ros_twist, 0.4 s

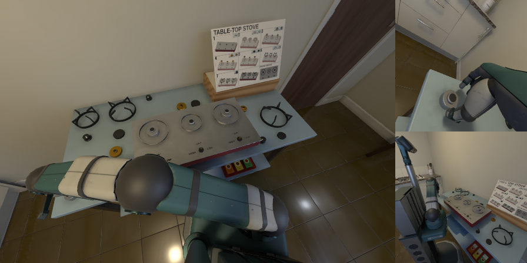R 33 721 51, 0 -1 -100, -2 100 -1, 35, tips 15 13 124, 15 81 125, 6 43 75. Base. Camera 9 183 658, 54 8 -84, 14 -99 0

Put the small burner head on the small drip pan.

twist: {linear: {x: -0.002, y: 0.003, z: -0.003}, angular: {x: 0.00, y: 0.00, z: 0.00}}
gripper: {position: 0.035}
thumb: {thumb_x: 0.000, thumb_y: 0.000, thumb_z: 0.000}
index: {index_x: 0.000, index_y: 0.000, index_z: 0.000}
middle: {middle_x: 0.000, middle_y: 0.000, middle_z: 0.000}
cmd_vel: {linear: {x: 0.000, y: 0.000}, angular: {z: 0.000}}
